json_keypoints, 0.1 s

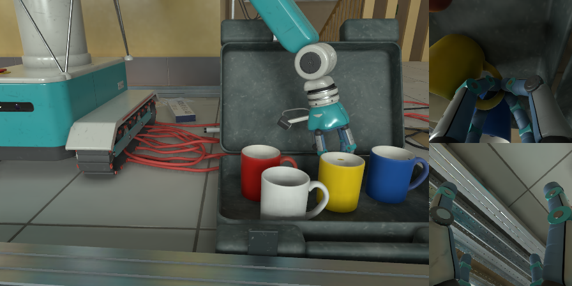R 482 19 303, 0 0 -100, 0 100 0, 126, tips 0 -73 123, 72 0 123, 0 72 123, -72 0 123. L 258 706 67, 14 26 -96, -75 -60 -27, 10, tips 0 9 120, 7 0 122, 0 -15 122, -15 0 122. Camera 892 483 339, -94 -5 -35, -5 100 -1
{"right": {"points": [482.3, 19.5, 423.0, 481.9, -53.6, 303.0, 482.1, 92.5, 302.9], "thumb": [0.0, -72.5, 123.2], "index": [72.4, 0.0, 123.3], "middle": [0.0, 72.4, 123.3], "ring": [-72.4, 0.0, 123.3]}, "left": {"points": [241.1, 674.9, 181.7, 246.5, 697.0, 63.0, 269.4, 715.2, 71.3], "thumb": [0.0, 9.3, 120.3], "index": [7.0, 0.0, 121.7], "middle": [0.0, -14.5, 122.3], "ring": [-15.1, 0.0, 122.4]}}

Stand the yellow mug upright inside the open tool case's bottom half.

{"right": {"points": [482.2, 19.5, 423.0, 482.0, -53.7, 303.1, 482.1, 92.4, 303.0]}, "left": {"points": [239.9, 675.7, 181.2, 239.1, 692.9, 60.1, 274.4, 720.9, 72.9], "thumb": [0.0, 21.3, 122.3], "index": [23.0, 0.0, 122.7], "middle": [0.0, -26.5, 122.3], "ring": [-26.1, 0.0, 122.4]}}
